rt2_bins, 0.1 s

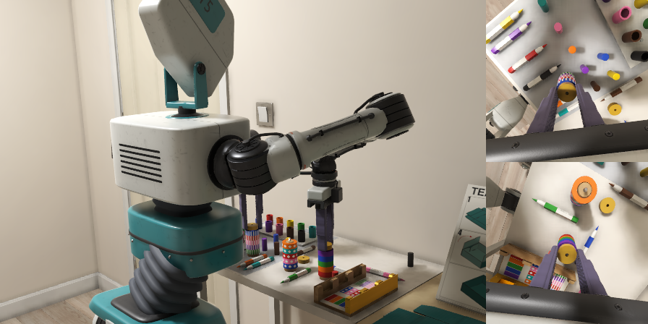R 415 -120 101, 1 1 -100, 95 30 2, 35. L 400 156 101, 0 -1 -100, 90 -43 0, 34. Base. Camera -676 -1018 618, 65 73 -20, 74 -67 -4

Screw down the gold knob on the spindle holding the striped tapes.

0 128 128 128 128 128 124 206 128 128 128 128 128 86 208 128 128 128
